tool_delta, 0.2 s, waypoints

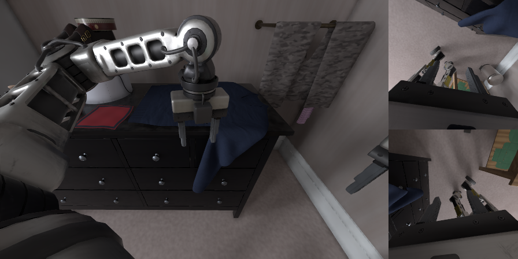R 298 230 95, 0 100 -1, 34 0 -94, 63. L 10 232 259, 0 100 0, 98 0 17, 64. Base. Head 30 38. Camera 1317, 0 62 79, 100 0 0

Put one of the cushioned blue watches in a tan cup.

R500500500 L499501500 B534498430 E499500
